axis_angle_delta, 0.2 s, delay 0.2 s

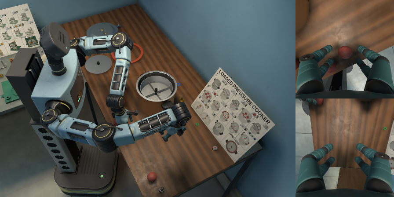R 584 -211 231, -11 17 -98, 85 53 0, 53, tips 19 -34 131, 19 35 131, -19 34 131, -19 -34 131. L 360 -86 80, 21 0 -98, -1 -100 0, 57, tips 19 37 131, 19 -36 131, -19 -36 131, -19 36 131. Base. Camera 505 -843 1282, -3 62 -78, 100 4 0

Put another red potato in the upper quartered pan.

right position: 0.0 0.0 0.0; rotation: -0.09 1.00 0.00 0.1; gripper: 5.3; index: 0.0 0.0 0.0; middle: 0.0 0.0 0.0; ring: 0.0 0.0 0.0
left position: 0.4 0.0 -1.6; rotation: -0.70 -0.72 -0.01 0.1; gripper: 5.7; thumb: 0.0 0.0 0.0; index: 0.0 -0.1 0.0; middle: 0.0 0.0 0.0; ring: 0.0 0.0 0.0
base: 0.0 0.0 0.0
